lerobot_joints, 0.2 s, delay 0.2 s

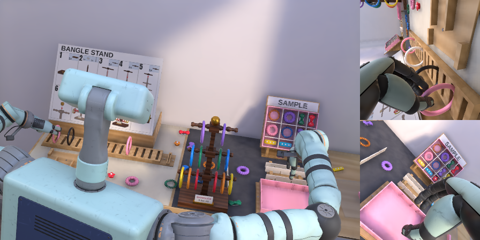R joints 75 74 -52 79 103 -68 25, 653 -358 935, 0 0 -100, 96 28 0, 38, tips 12 14 104, 18 65 106, 3 65 105. L joints 32 69 -19 57 -64 63 28, 593 525 798, 71 8 -70, -19 98 -9, 12, tips 13 -27 105, 18 -52 106, 3 -52 106. Torso joints 172. Base. Camera -542 -430 1801, 79 31 -53, 41 -91 9
{"right_j1.pos": 74.8, "right_j2.pos": 73.8, "right_j3.pos": -51.9, "right_j4.pos": 78.5, "right_j5.pos": 103.4, "right_j6.pos": -68.4, "right_j7.pos": 24.6, "right_grip.pos": 47, "right_thumb_x.pos": 12.2, "right_thumb_y.pos": 14.0, "right_thumb_z.pos": 104.4, "right_index_x.pos": 18.1, "right_index_y.pos": 64.8, "right_index_z.pos": 105.7, "right_middle_x.pos": 3.3, "right_middle_y.pos": 64.8, "right_middle_z.pos": 105.1, "left_j1.pos": 32.4, "left_j2.pos": 69.3, "left_j3.pos": -18.8, "left_j4.pos": 56.6, "left_j5.pos": -64.2, "left_j6.pos": 62.7, "left_j7.pos": 28.4, "left_grip.pos": 15, "left_thumb_x.pos": 12.7, "left_thumb_y.pos": -27.1, "left_thumb_z.pos": 104.8, "left_index_x.pos": 17.8, "left_index_y.pos": -51.9, "left_index_z.pos": 105.5, "left_middle_x.pos": 3.1, "left_middle_y.pos": -51.8, "left_middle_z.pos": 105.5, "t1.pos": 171.6, "forward.pos": 0.0, "left.pos": 0.0, "turn_left.pos": 0.0}

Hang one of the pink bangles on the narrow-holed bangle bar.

{"right_j1.pos": 74.8, "right_j2.pos": 73.7, "right_j3.pos": -51.9, "right_j4.pos": 78.5, "right_j5.pos": 103.4, "right_j6.pos": -68.4, "right_j7.pos": 24.6, "right_grip.pos": 47, "right_thumb_x.pos": 12.3, "right_thumb_y.pos": 13.7, "right_thumb_z.pos": 104.4, "right_index_x.pos": 18.0, "right_index_y.pos": 64.9, "right_index_z.pos": 105.7, "right_middle_x.pos": 3.4, "right_middle_y.pos": 64.9, "right_middle_z.pos": 105.1, "left_j1.pos": 32.3, "left_j2.pos": 69.4, "left_j3.pos": -18.7, "left_j4.pos": 56.7, "left_j5.pos": -64.1, "left_j6.pos": 62.7, "left_j7.pos": 28.4, "left_grip.pos": 0, "left_thumb_x.pos": 12.7, "left_thumb_y.pos": -34.1, "left_thumb_z.pos": 104.9, "left_index_x.pos": 17.8, "left_index_y.pos": -43.8, "left_index_z.pos": 105.8, "left_middle_x.pos": 3.1, "left_middle_y.pos": -44.7, "left_middle_z.pos": 105.7, "t1.pos": 171.5, "forward.pos": -0.1, "left.pos": -0.2, "turn_left.pos": 0.0}
